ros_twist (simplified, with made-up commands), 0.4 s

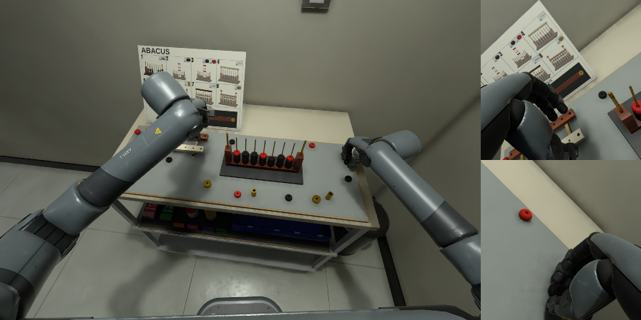R 587 -406 29, 1 0 -100, 100 2 1, 17, tips 16 26 124, 25 60 124, 6 59 125, -13 40 64. L 592 107 188, 1 0 -100, -99 15 -1, 43, tips 16 -17 123, 26 -76 125, 6 -76 124, -13 -40 66. Camera 124 -2 634, 62 -2 -79, -3 -100 0

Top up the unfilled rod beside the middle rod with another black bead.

right_twist: {linear: {x: 0.000, y: 0.000, z: 0.000}, angular: {x: 0.00, y: 0.00, z: 0.00}}
right_gripper: {position: 0.002}
right_thumb: {thumb_x: 0.000, thumb_y: 0.000, thumb_z: 0.000}
right_index: {index_x: 0.000, index_y: 0.000, index_z: 0.000}
right_middle: {middle_x: 0.000, middle_y: 0.000, middle_z: 0.000}
right_ring: {ring_x: 0.000, ring_y: 0.001, ring_z: -0.006}
left_twist: {linear: {x: 0.061, y: 0.171, z: -0.074}, angular: {x: 0.00, y: 0.00, z: 0.00}}
left_gripper: {position: 0.043}
left_thumb: {thumb_x: 0.000, thumb_y: 0.000, thumb_z: 0.000}
left_index: {index_x: 0.000, index_y: 0.000, index_z: 0.000}
left_middle: {middle_x: 0.000, middle_y: 0.000, middle_z: 0.000}
left_ring: {ring_x: 0.000, ring_y: 0.000, ring_z: 0.000}
